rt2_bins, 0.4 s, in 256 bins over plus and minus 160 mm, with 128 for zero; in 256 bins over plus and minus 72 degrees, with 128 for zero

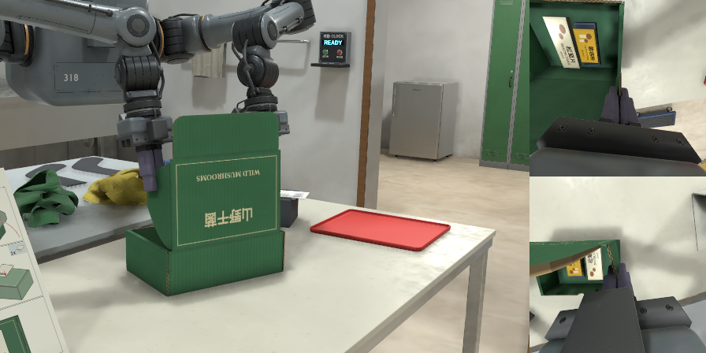R 525 -121 201, 25 0 -97, 7 -100 1, 7. L 548 139 202, 25 -5 -97, 24 97 1, 7. Base. Camera 1584 -776 465, -74 65 -19, 65 76 3

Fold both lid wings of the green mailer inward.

0 128 130 128 129 128 124 243 127 127 128 128 127 132 180 128 128 128
